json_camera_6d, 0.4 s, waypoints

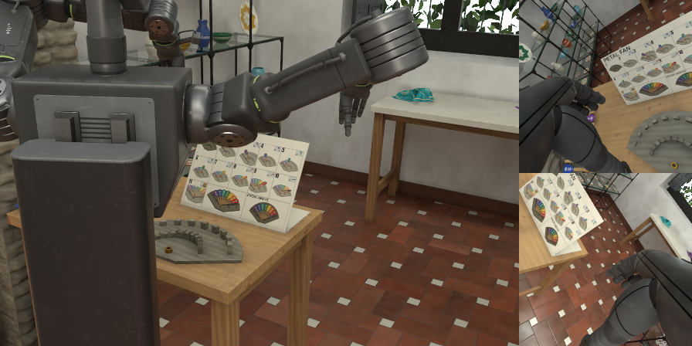R 198 -108 1242, -2 93 36, 4 -36 93, 81, tips 13 -10 103, 18 89 104, 3 90 105, -11 90 102, -24 88 86. L -207 -220 1364, -2 93 36, -4 36 -93, 81, tips 13 10 103, 18 -89 104, 3 -90 105, -11 -90 102, -24 -88 86. Base. Camera 1639, 2 -93 -36
{"right": {"position": [0.198, -0.108, 1.242], "rotation": [-0.999, -0.036, 0.032, 0.042, -0.356, 0.933], "gripper": 0.081, "thumb": [0.013, -0.010, 0.103], "index": [0.018, 0.089, 0.104], "middle": [0.003, 0.090, 0.105], "ring": [-0.011, 0.090, 0.102], "little": [-0.024, 0.088, 0.086]}, "left": {"position": [-0.207, -0.220, 1.364], "rotation": [0.999, 0.034, -0.031, -0.041, 0.355, -0.934], "gripper": 0.081, "thumb": [0.013, 0.010, 0.103], "index": [0.018, -0.089, 0.104], "middle": [0.003, -0.090, 0.105], "ring": [-0.011, -0.090, 0.102], "little": [-0.024, -0.088, 0.086]}, "base": [0.000, 0.000, 0.000]}

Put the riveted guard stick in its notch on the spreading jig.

{"right": {"position": [0.198, -0.108, 1.243], "rotation": [-0.999, -0.036, 0.032, 0.042, -0.355, 0.934], "gripper": 0.081, "thumb": [0.013, -0.010, 0.103], "index": [0.018, 0.089, 0.104], "middle": [0.003, 0.090, 0.105], "ring": [-0.011, 0.090, 0.102], "little": [-0.024, 0.088, 0.086]}, "left": {"position": [-0.207, -0.220, 1.365], "rotation": [0.999, 0.035, -0.031, -0.041, 0.354, -0.934], "gripper": 0.081, "thumb": [0.013, 0.010, 0.103], "index": [0.018, -0.089, 0.104], "middle": [0.003, -0.090, 0.105], "ring": [-0.011, -0.090, 0.102], "little": [-0.024, -0.088, 0.086]}, "base": [0.063, 0.096, -0.258]}
